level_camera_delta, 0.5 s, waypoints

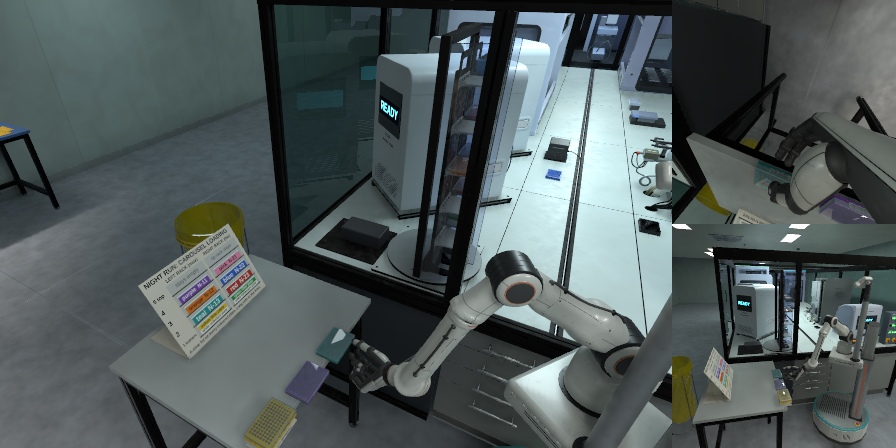R 60 1078 917, -62 0 79, 1 100 1, 38, tips 22 37 176, 34 96 178, 9 96 178, -14 57 94, -30 55 85. Base. Camera 1094, 0 53 85, 100 1 0

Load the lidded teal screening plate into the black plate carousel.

R470508517500500500492t500502500i499498500m499498500r500500500l501501500 B500500500
